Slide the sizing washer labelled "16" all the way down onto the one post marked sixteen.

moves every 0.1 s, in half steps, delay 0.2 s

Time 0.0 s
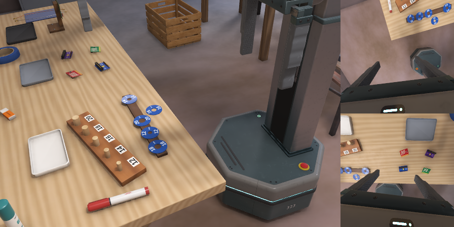C538 R421589493500600500470500595128e461533568 L535573378500600500470500595128e621502373

R503498503 L503498503
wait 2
L503500500501498501500
L506502497501496501500
L507504496503494503500
L510508496503492503500e511514497
L511512494504492504500e514516497
L513514493507490504500
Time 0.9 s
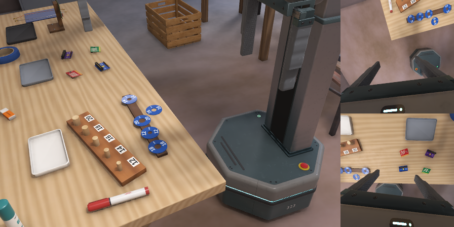C538 R421589493500600500470500595128e461533568 L536573378499600501468498595128e622505372

L513516493507490504500
L513520493508488506500
L511524494508486506500e520542492
L509530497511486506500e520546492
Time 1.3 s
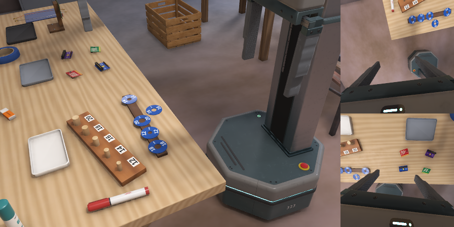C538 R421589493500600500470500595128e461533568 L537576376497600505463494593128e626510371

L506532500513486507500
L503536503513486507500
L499538507514486506500e510562490
L493542510514488506500e503568489
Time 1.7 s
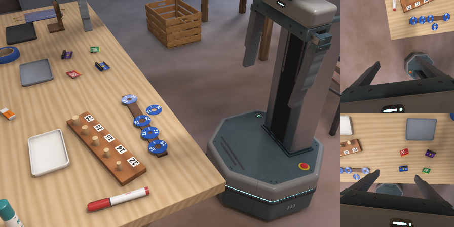C538 R421589493500600500470500595128e461533568 L538581375492599511457487589128e629518370

L486546517517490506500e496576487
R500498503 L480546522517490506500e490580487
L473546529517492506500e482584487
L464546535517494506500
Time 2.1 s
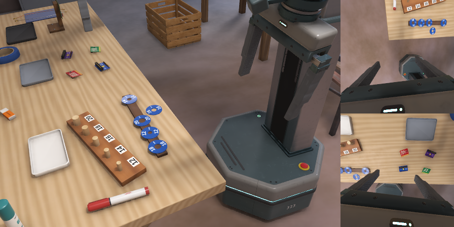C538 R421589493500600500470500595128e461533568 L537588377488598519451478584128e630528368

Re503502492 L457546542517496506500e465594487
L450544546517498506500e458592488
L442538552517500506500e445578490
L432534562516502504500e432580491
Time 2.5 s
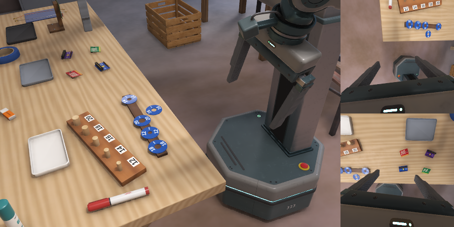C538 R421589493500600500470500595128e461533568 L531595381485595527449469580128e626541367

L427528566513504504500e422570492
L423524570511506503500e415558494
L422518574508508503500e410552496
L419510577508510503500e402538498
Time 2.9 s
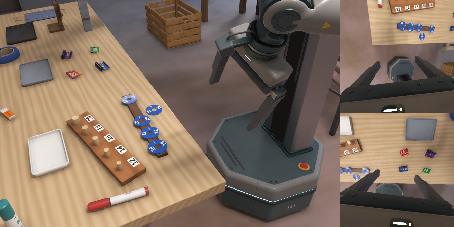C538 R421589493500600500470500595128e461533568 L520601390483592535451461578128e615552365

L419504580506510503500e400530501
L419500580503512500500e391520503
L423496581500512500500e391512506
L426494581496514499500e388502509
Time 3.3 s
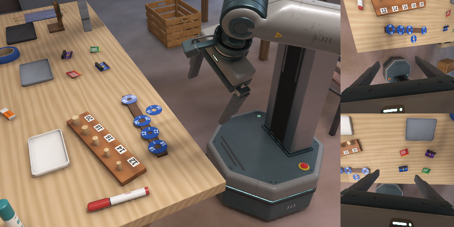C538 R421589493500600500470500595128e461533568 L508603402484590540455457578128e600557365

L430490577494514497500e388490512
L434488576490514496500e387484516
L439486572487512496500e390476519
L444486569484512496500e392466522
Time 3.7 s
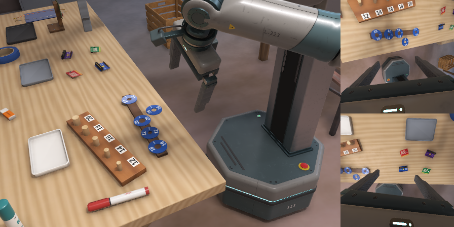C538 R421589493500600500470500595128e461533568 L496603414489591540460459582128e583557367

L449486562483510494500e399460523
L454484556480510494500e401458527
L459482549479510493500e408454529
L463482542477508494500e415450530
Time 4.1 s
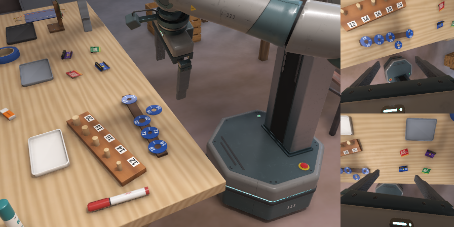C538 R421589493500600500470500595128e461533568 L487601425494594533465467588128e567551370

Re501498493 L467480535476506496500e422444532
L471480531477506497500e429446531
L474478525477504497500e436446532
L477478520479504498500e442446532
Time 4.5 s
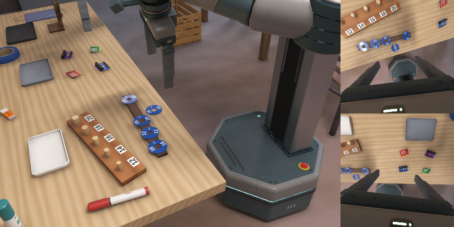C538 R421589493500600500470500595128e461533568 L481599431498598521468479592128e554543375

L479480515479502498500e450452529
L483480511482502498500e459454527
L486482508483502500500e463462525
L489484506486502500500e469468522
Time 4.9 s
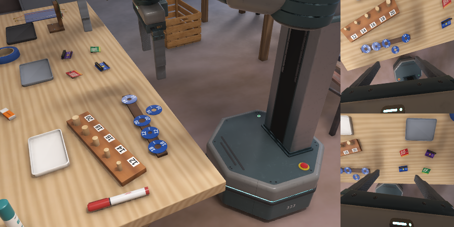C538 R421589493500600500470500595128e461532568 L477596434500599510469490595128e547534380

L491486506489502500500e476472518
R503498503 L493488504492500500500e477482517
L496490504493500501500e486486511
hold
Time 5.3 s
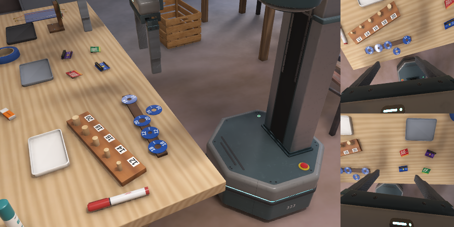C538 R421589493500600500470500595128e461532568 L475594435500600503470498595128e543529382

L500496503497500500500
hold
hold
hold
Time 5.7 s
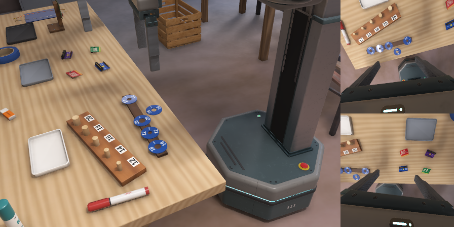C538 R421589493500600500470500595128e461532568 L475593435500600500470500595128e542528383

hold
hold
L503496503
L504496504
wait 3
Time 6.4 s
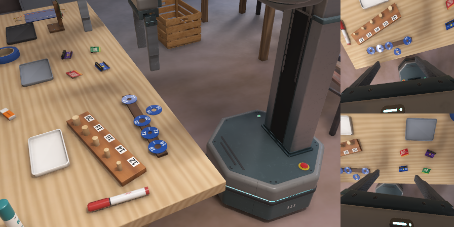C538 R421589493500600500470500595128e461532568 L475593435500600500470500595128e542528383

L501500504500500500460
L500522503500500500460
L500548503500500500460
L501584501500500500465
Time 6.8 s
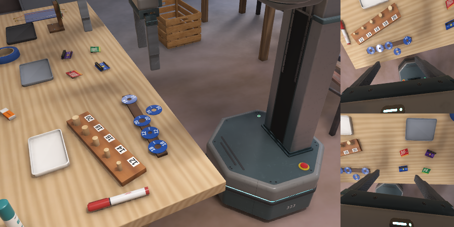C538 R421589493500600500470500595128e461532568 L475594435500600500470500595095e542528383

L503608503
L503624503
L503628503e489564506
L501620504499500501500
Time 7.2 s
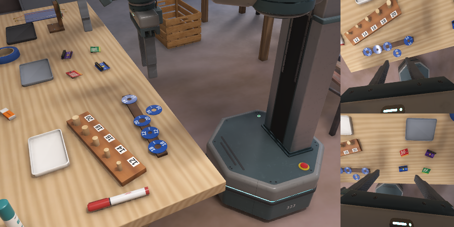C538 R421589493500600500470500595128e461532568 L475609435500600500470500595060e541537383

L501606504
L500584503
L501564501
L503538503
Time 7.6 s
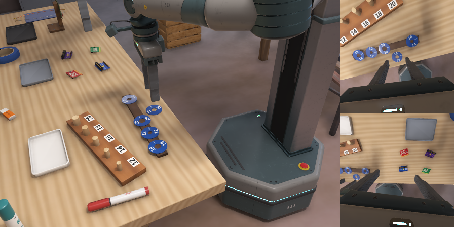C538 R421589493500600500470500595128e461533568 L474627435500600500470500595060e540545383

hold
hold
hold
L501498501
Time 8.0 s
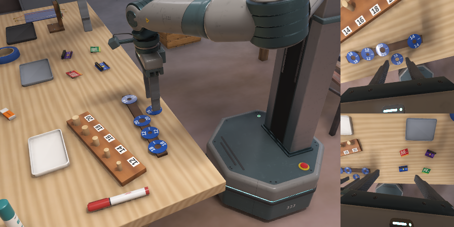C538 R421589493500600500470500595128e461533568 L475632435500600500470500595060e540548384

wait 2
L501498501
L501506501
L501518501
L501528501
L500530500
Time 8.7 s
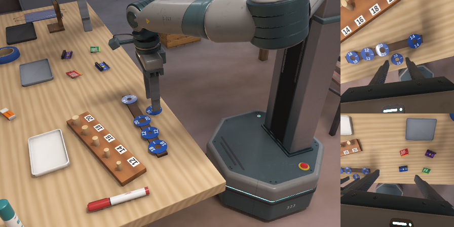C538 R421589493500600500470500595128e461533568 L475633435500600500470500595060e540549384

L500526500
L501520501
L501512501
L500506503
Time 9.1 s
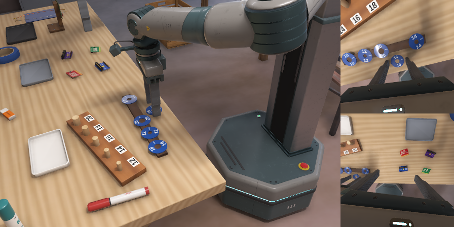C538 R421589493500600500470500595128e461533568 L475637435500600500470500595060e540551384

hold
hold
L501500501500500500479
hold
hold
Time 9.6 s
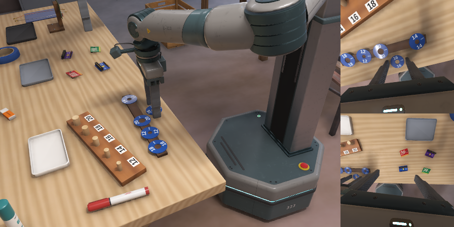C538 R421589493500600500470500595128e461533568 L475638435500600500470500595060e540552384

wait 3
L500486500499500501500
L497470497499498504500
L486446486497496506500
L472428469497494508500e507460493
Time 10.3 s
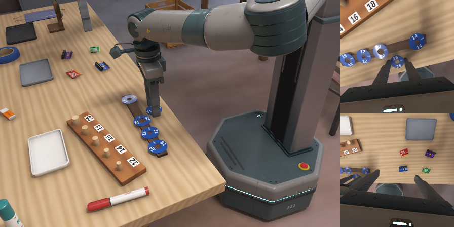C538 R421589493500600500470500595128e461533568 L474638435500600500470500595049e540551384

L452420446496492510500
L433422423496490513500
L419436403494490514500
L409450393493490515500
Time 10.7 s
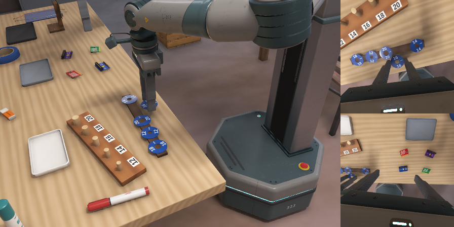C538 R421589493500600500470500595128e461532568 L469627429495600498467500594049e542545383

L405466386493490515500
L403480385491490517500e476496515
L410496395491490514500e470504521
L420508407491492514500e469510522
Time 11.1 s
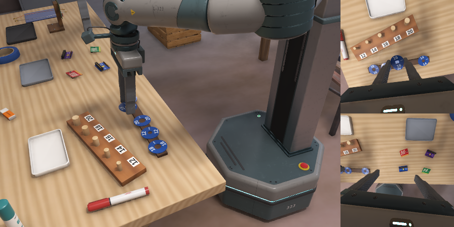C538 R421589493500600500470500595128e461532568 L455620413488599495462500592048e541543383

L438522429494494511500
L457530447496494510500
L473530467496496507500
L485526484
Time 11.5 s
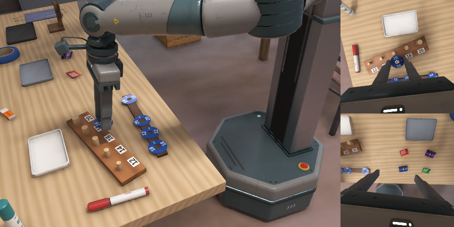C538 R421589493500600500470500595128e461532568 L442622399483598492458500591048e537545386

L493516496
L499508499497500503500
hold
hold
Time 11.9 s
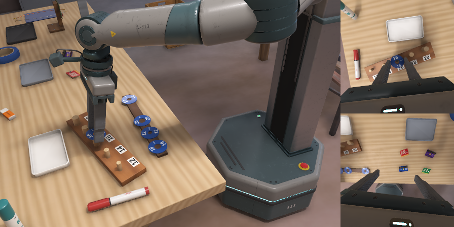C538 R421589493500600500470500595128e461532568 L440626395480598490457500590048e536547387

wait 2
L501498504
L500502506501498499500
L500506506
L499508504
